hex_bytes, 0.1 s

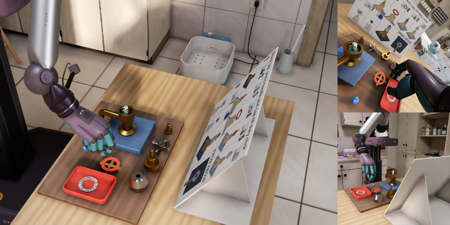R -165 843 775, 0 100 -1, 95 0 -31, 26, tips 15 25 125, 24 66 125, 6 66 125, -10 40 66, -21 39 60. Camera 946, 1 68 73, 100 -2 0

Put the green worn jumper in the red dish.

90482A7AE800800800C867FF8447F47FE7DD7F38007DD7F380080D7E57FE8007F2
